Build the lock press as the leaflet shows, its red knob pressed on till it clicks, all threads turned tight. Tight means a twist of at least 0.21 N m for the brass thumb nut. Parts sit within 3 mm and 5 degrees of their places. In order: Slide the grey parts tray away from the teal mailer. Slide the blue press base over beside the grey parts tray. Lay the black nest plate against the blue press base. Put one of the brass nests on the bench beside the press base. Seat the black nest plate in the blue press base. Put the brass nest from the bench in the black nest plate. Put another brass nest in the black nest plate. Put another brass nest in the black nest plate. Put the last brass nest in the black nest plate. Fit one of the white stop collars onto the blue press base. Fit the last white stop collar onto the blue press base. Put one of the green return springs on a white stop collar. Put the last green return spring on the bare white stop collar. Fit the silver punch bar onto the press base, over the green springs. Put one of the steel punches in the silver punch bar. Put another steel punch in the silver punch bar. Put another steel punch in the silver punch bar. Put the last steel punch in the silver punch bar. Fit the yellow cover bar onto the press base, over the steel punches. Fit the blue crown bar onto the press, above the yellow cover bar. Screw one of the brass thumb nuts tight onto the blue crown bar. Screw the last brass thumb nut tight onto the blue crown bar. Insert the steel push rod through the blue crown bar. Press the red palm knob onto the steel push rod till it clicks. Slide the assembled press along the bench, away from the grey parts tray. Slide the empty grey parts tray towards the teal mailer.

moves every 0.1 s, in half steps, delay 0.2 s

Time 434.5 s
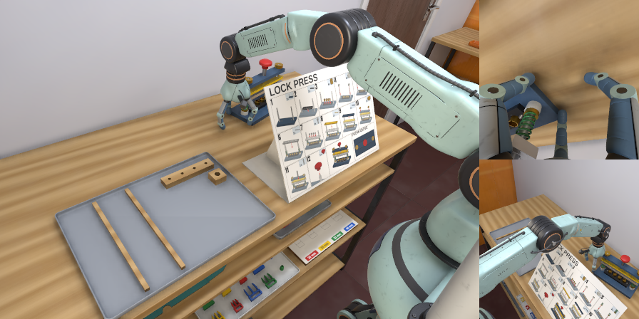C540 R514649484505600506403504524086t500449646i545526647m461530646e562554417

R556502551i501500499m479492499
R558504552m480494499
R558504552t500495501i501500500m479494499
R555504549m478494499
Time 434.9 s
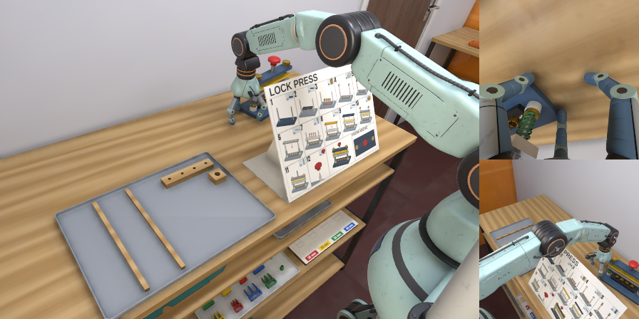C540 R522649491505600506403504524087t500448646i545526646m460529646e566556421

R543504539m477493499
Rt500495500m477493499
R513504506m476493498
R498502493m477492498
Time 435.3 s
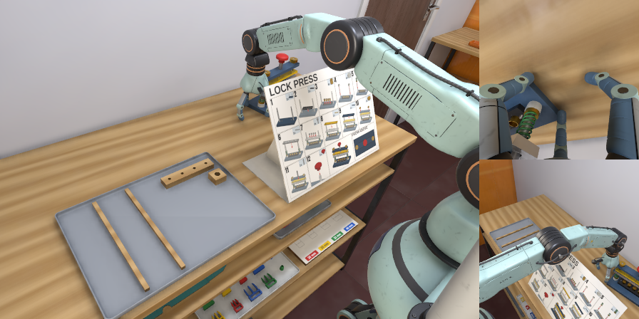C540 R529649498505600506403503524089t500447647i546527647m459529646e570559424

R488496486t500502500m478491498
R486490485t500503500m482492498
R485484487t500503500m487493497
R487482488t500502500m492494498
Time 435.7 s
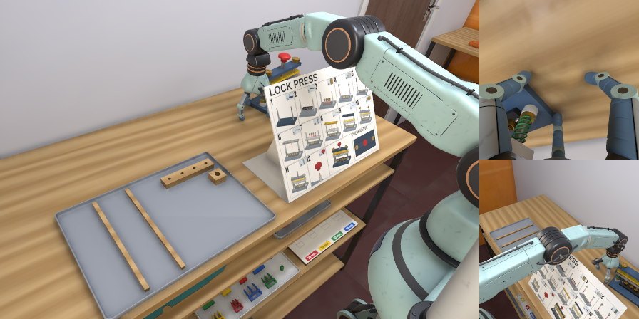C540 R527649496504600504403503524097t500444647i546527647m444524647e569557423

R491490492m499497499
Rm512503502
Rm516506502
Rm514506502
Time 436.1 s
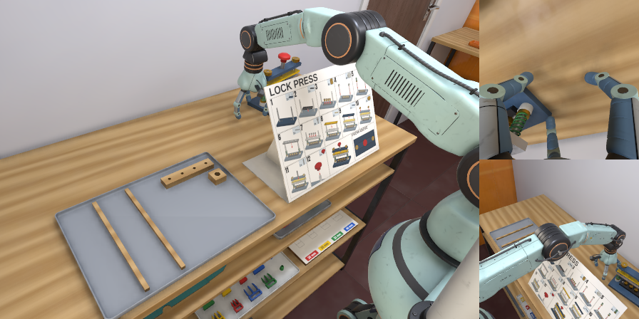C540 R525646493504600504403502526100t500447647i546527647m436517645e568555422

Rm509505501
Rm505503500
hold
hold
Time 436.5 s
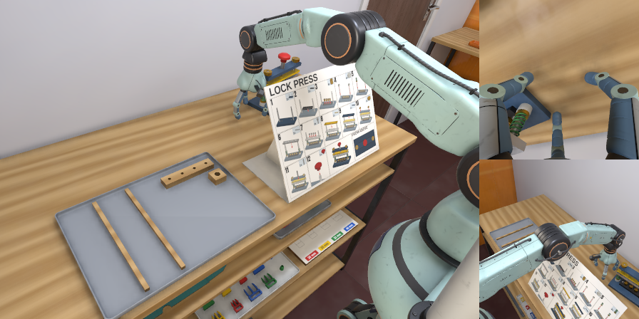C540 R524646493504600504403502526091t500447647i546527647m452525647e568555422

R492488485t500495500i504502500m496503500
R481478467500502500500
R470476444500506500500
R463482424500508500500
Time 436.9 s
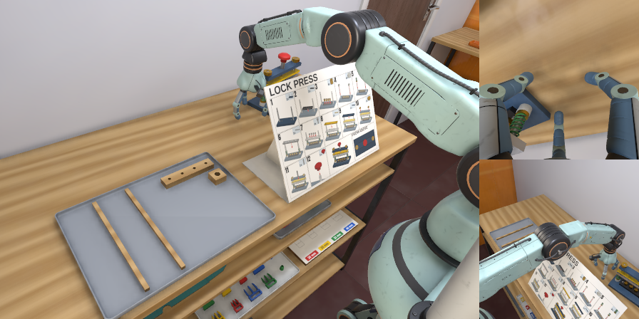C540 R523644491503600504403502526095t500444647i548528647m452527647e567551420

R457482413499510501500
R457482407499512501500
R455482403499514501500
R455484400499514501500
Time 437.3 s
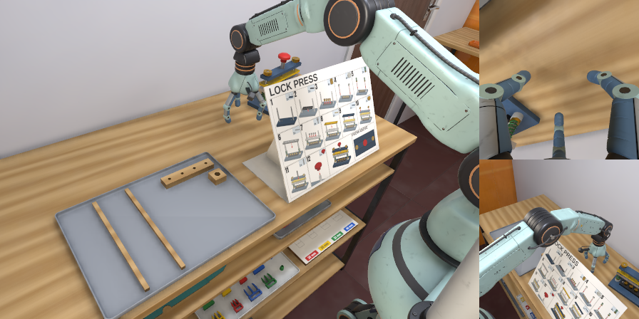C540 R515640475503600504405502532100t500442647i550529647m450529647e563537411

R456484399499512501500
R459484402499512501500
R465486398497514500500
R470488395497514500500
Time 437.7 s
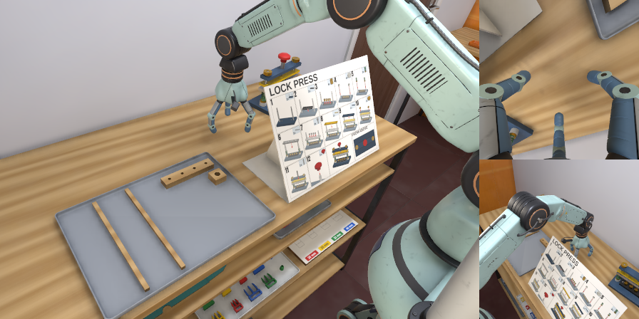C540 R506637456502600504408501540100t500442647i550529647m450529647e560529402

R476490395499512501500
R481492392497512500500
R490494391497514500500
R496496391497514500500
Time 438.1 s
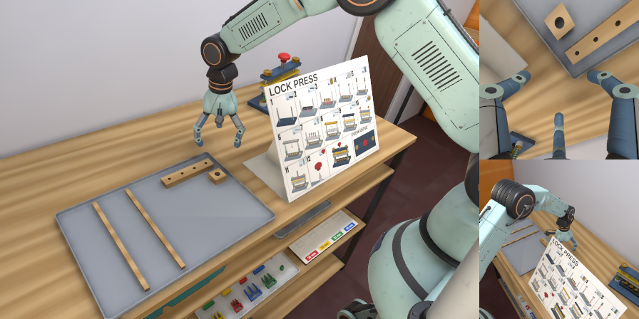C540 R499634430502600503414500550100t500442647i550529647m450529647e557519388

R501498391497512500500
R507500393497512500500
R510500393497512500500
R513500393497512500500
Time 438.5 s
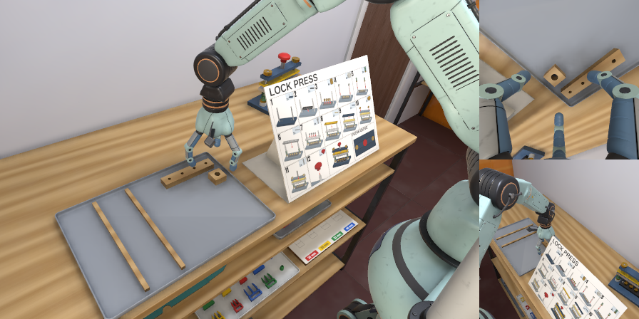C540 R498633406502600502419500559100t500442647i550529647m450529647e557512377

R514502392497512500500
R513502390497512500500
R513502393496512499500
R513500393496514499500
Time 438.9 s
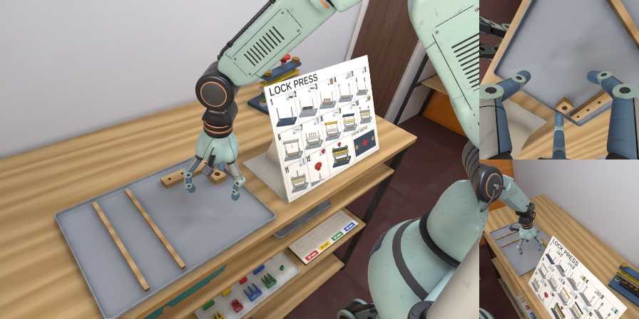C540 R501634382502600501425501566100t500442647i550529647m450529647e558507366

R514502392497514500500
R514502394497512500500
R513506399497510500500
R511512410497510500500
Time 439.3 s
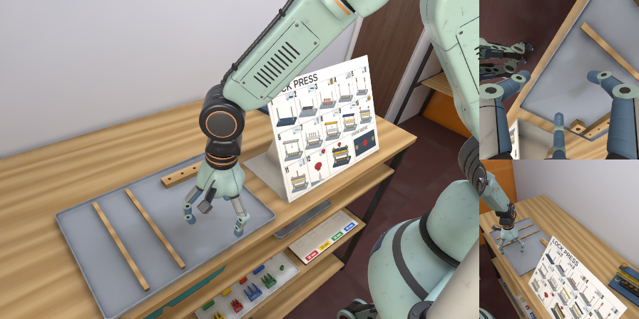C540 R503634358502600499432502573100t500442647i550529647m450529647e559504355

R507522436497508497500
R502528464
R502520486
R503506497499500501500
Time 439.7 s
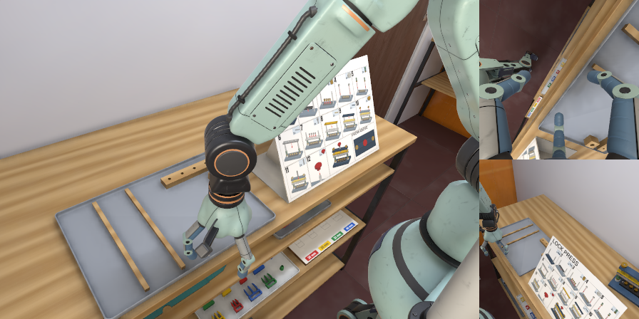C540 R505637341502600498437503578100t500442647i550529647m450529647e556506349

R500500500
hold
hold
hold
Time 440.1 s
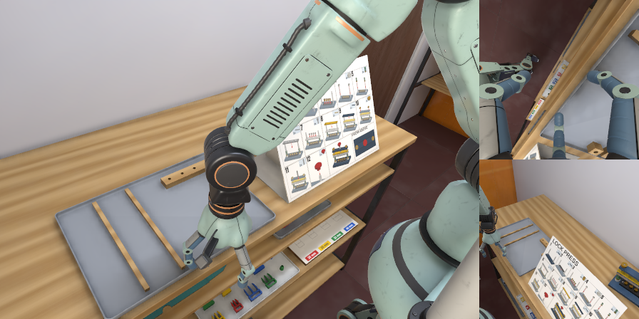C540 R506639340502600498437503578100t500442647i550529647m450529647e556506349

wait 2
R494518495
R490536491
R491544492
R494542495
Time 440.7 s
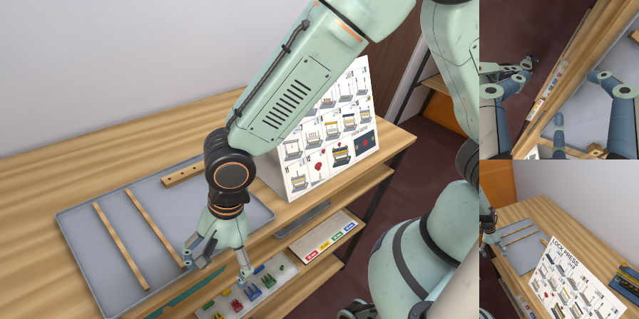C540 R505642339502600498437503578100t500442647i550529647m450529647e553509348

R496528502
R495512509
R491504516
R487502523
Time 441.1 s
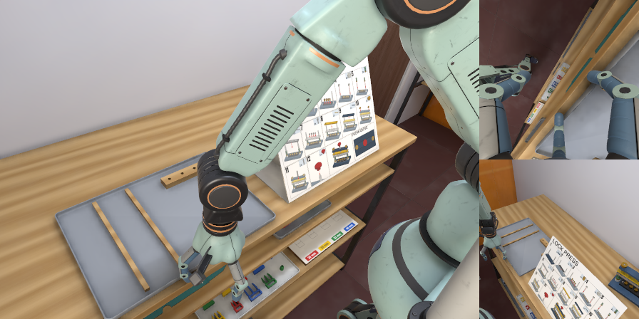C540 R503649339502600498437503578100t500442647i550529647m450529647e549513348

R478500537i500501500
R467500548m500502500
R465500554i500502500
R465500557
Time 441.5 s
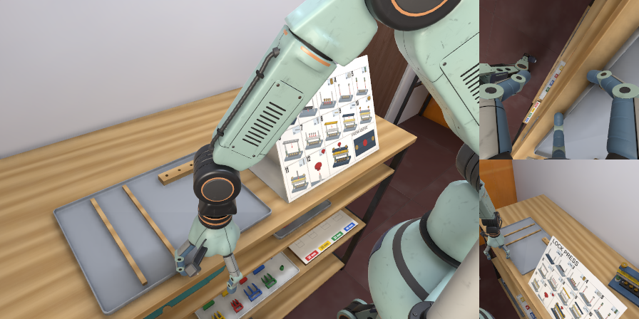C540 R500649345502600498437503578099t500442647i550528647m450528647e548515352

R463500559m499502500
R462500557500500500500
R463500556i501502500
R465502557
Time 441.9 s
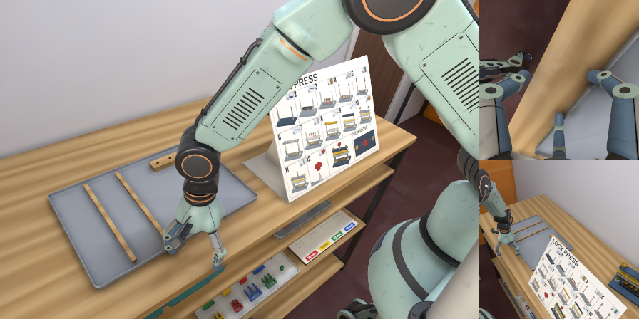C540 R492649358502600497437504578100t500442647i550529647m450529647e545519358

R465502557
R463500559
R462500557m499501499
R463500556
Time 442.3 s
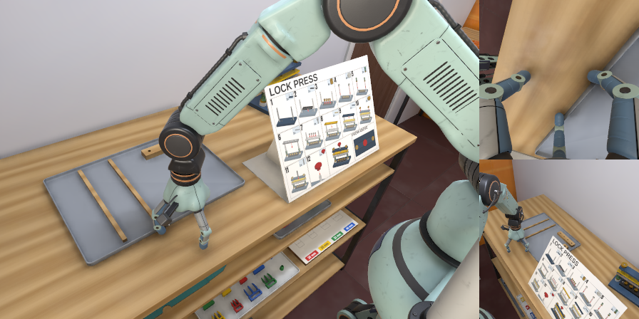C540 R484649370502600497437504578101t500442647i551529647m450529647e542524365

R466500556
R465500557
R465502554
R469502550i500502499
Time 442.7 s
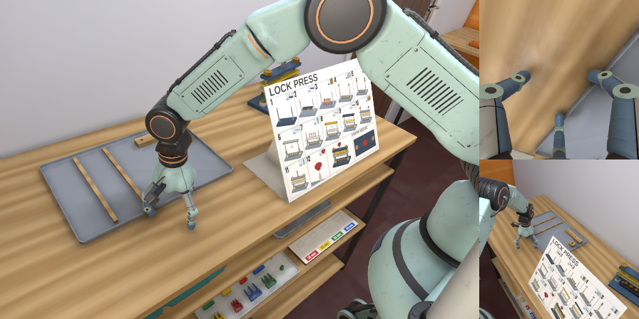C540 R476649383502600497437504578101t500442647i551529647m449530646e540531370

R482500529m500500501
hold
Ri500501500
Rm501499500
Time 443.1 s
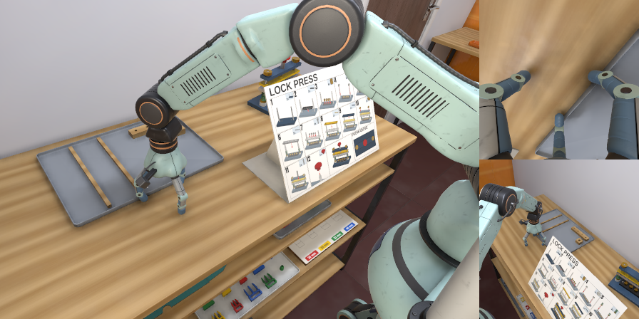C540 R471649391502600497437504578101t500442647i550530646m449530646e538536373

Ri500499501
hold
hold
R500482500t500511500i490494500m510494500
R500460500
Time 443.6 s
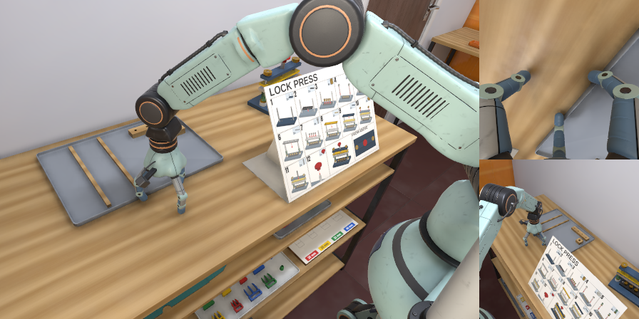C540 R471649391502600497437503578101t500442647i551529647m450529647e538536373

R500450506t500509500i490494500m510494500
R504452517500496500500t500505500i491495500m505497500
R509464543503492500500t500504500i496497500m504498500
R515482570506488500500t500505500i496498500m504498500
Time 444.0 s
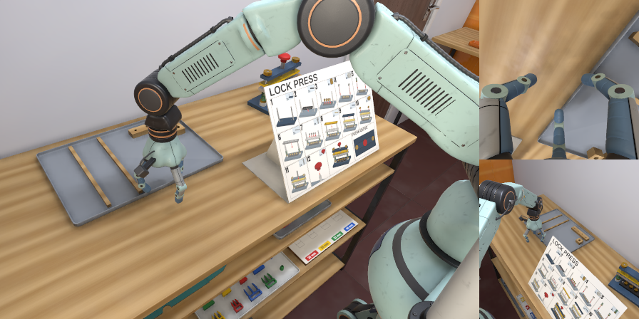C540 R471640393502600498436503577076t500453647i539523647m461523647e541530373

R519496590507482501500t500502500i499499500m501500500
R521502602509480502500t500507498i490494498m509495498
R521504605510480501500t500501500i499499500m501499500
R523504606508480500500t500508499i491495498m509494498
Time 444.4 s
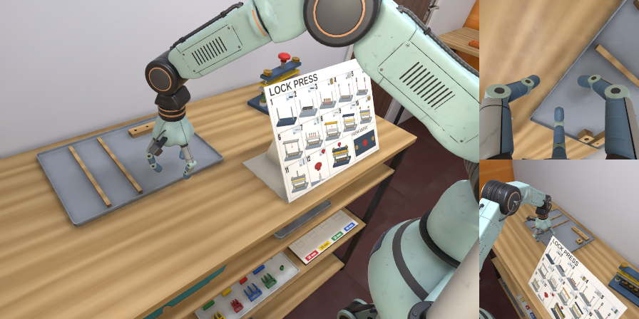C540 R475638411501600502427499569066t500458647i534520647m464521646e544530381

R521504605508480500500t500499501i503502501m498501501
R523504604510480501500
R521504602510480501500i505503501
R521504602510480498500t500499500
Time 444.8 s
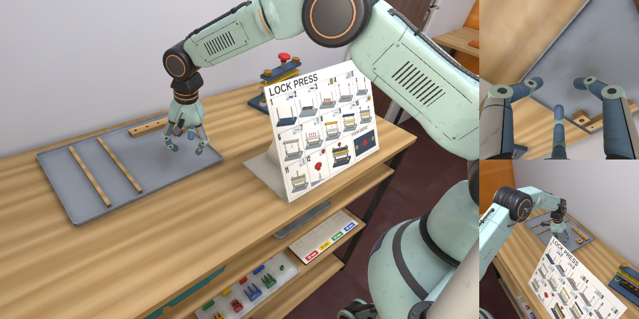C540 R480638435500600509418495556061t500461647i532519647m467519646e547535390

R521506602510480498500
R519504595508482500500
R517502574508486500500
R511502550506490500500
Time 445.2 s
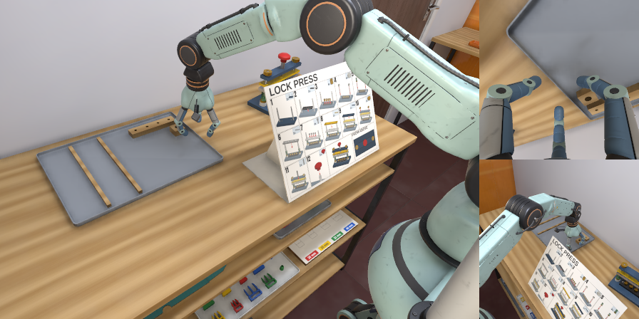C540 R485639456499599514410493543064t500460647i535520647m465520647e549542399

R504502525
hold
hold
hold
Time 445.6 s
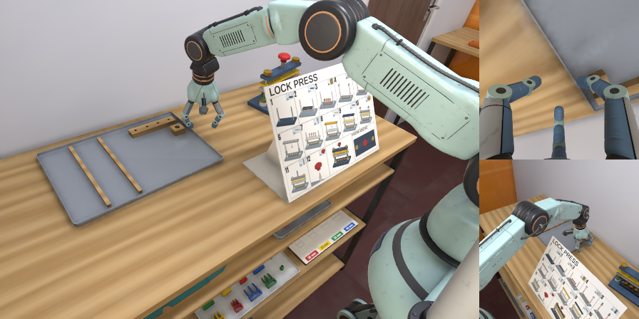C540 R486640464499599517408492539064t500460647i535520647m465520647e550545402

hold
R500518497
R501536496501498499500
R501540496
R501534499500500500500
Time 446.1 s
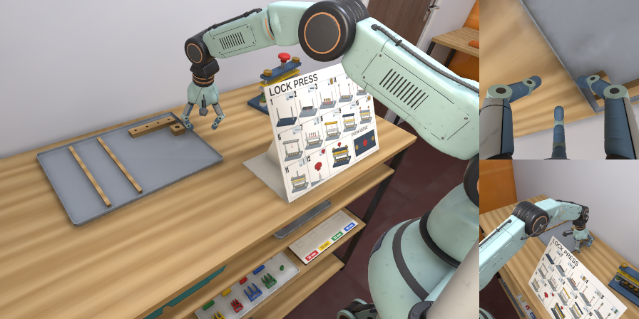C540 R486643463499599517408492539064t500460647i535520647m465520647e550547402

R506520503
R510508509
R519504515
R525502520
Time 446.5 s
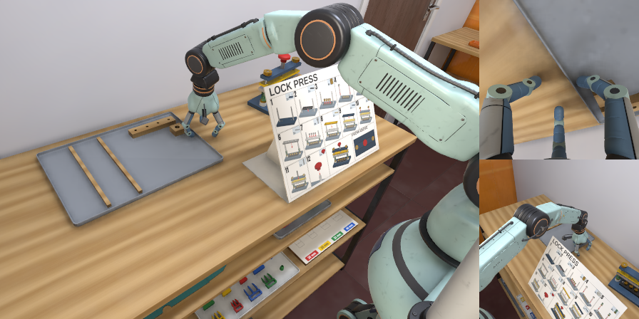C540 R487648463499599517408492539065t500460647i535520647m465520647e549549403

R534502525
R538504529
R540502530i497498500
R540502530i497497500
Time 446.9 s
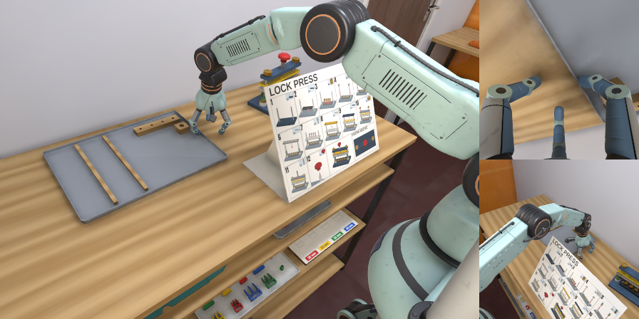C540 R494648469498599517408492539066t500460647i537522647m465520647e553546406

R540502530
R539502532i497497500
R537502531
R534502525i497497500
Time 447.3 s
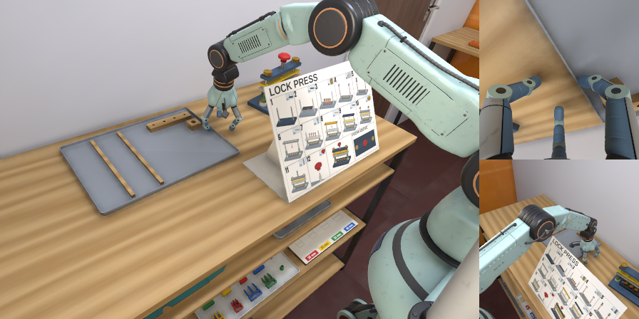C540 R502648475499599517408492539066t500460647i536521647m465520647e557545409

R516502512
R499502499
Ri498499500
R496502499
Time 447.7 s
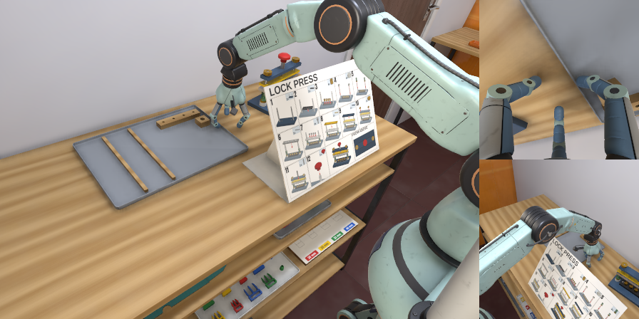C540 R506648478499599517408492539063t500460647i533519646m465520647e559544411

Ri501500500
Ri502501500
R500498500
R500484500i503502501
R500466500i502502501
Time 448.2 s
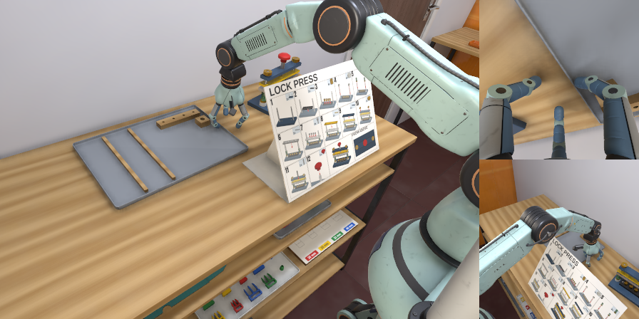C540 R506648478499599517408492539062t500460647i532518646m465520647e559545411

R500450500
R499438499500502500500t500495500i505504500m495503500
R494428489500504500500t500483500i515509500m485509500
R489424474500506500500t500478500i519511500m481511500
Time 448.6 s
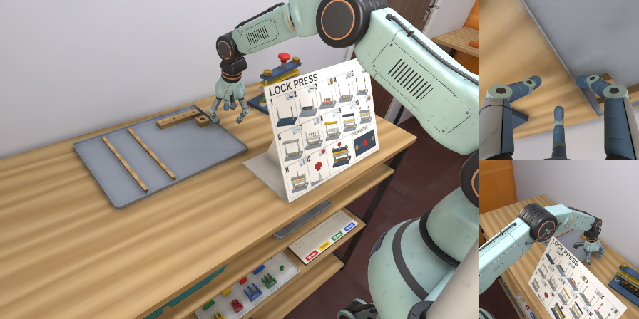C540 R506640478499598517408492539065t500460647i535520647m465520647e560539409

R480432453500512497500
R472442435501516496500
R465454423501520496500
R463460418503520497500
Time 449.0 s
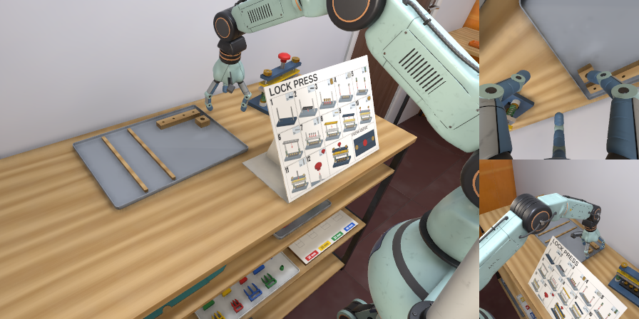C540 R503626472500598518410492544105t500439647i552530647m448530647e560531404

R464462417503520497500
R464462414501522496500
R464464417501522496500
R462464417503520497500
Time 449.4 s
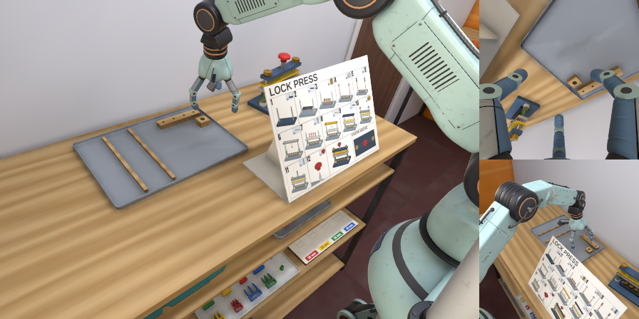C540 R495615452506598520419493558110t500437647i554531647m446531647e557522391

R465464423503518497500
R469466427503518497500
R474474442501514499500
R482484460501510499500
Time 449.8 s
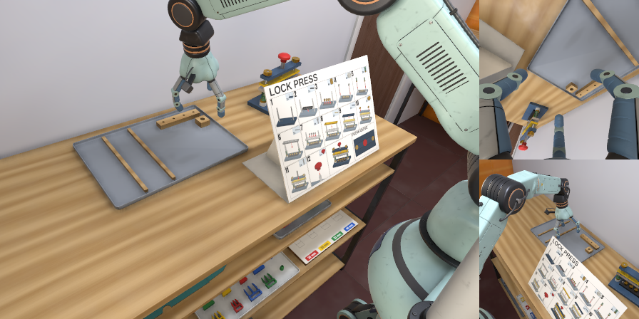C540 R487607435511597521428493570110t500437647i554531647m446531647e553519382

R492492482
R497498495
R500500500
hold
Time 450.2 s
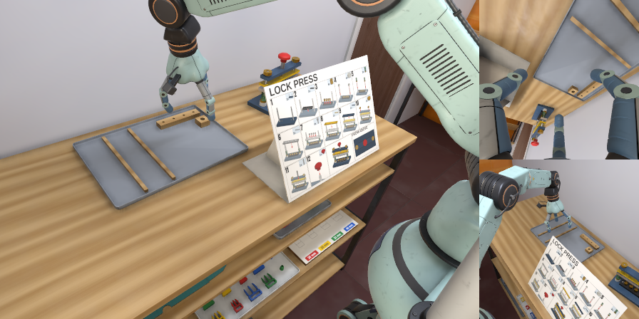C540 R484604427513597521433493574110t500437647i554531647m446531647e552519379

hold
hold
hold
hold
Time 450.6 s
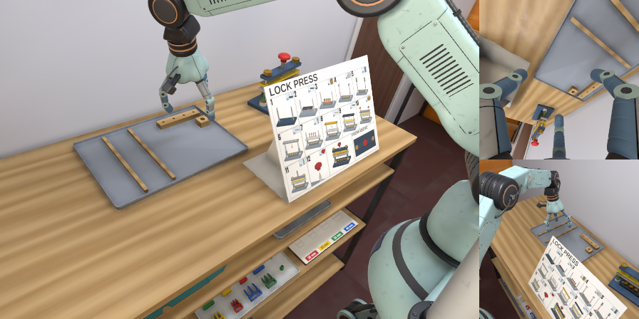C540 R484604427513597521433493574110t500437647i554531647m446531647e552519379

hold
hold
hold
hold
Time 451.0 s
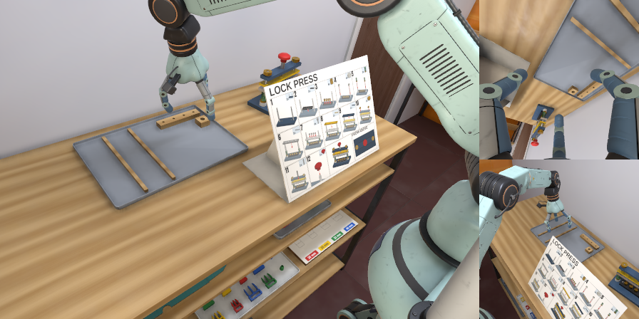C540 R484604427513597521433493574110t500437647i554531647m446531647e552519379

done
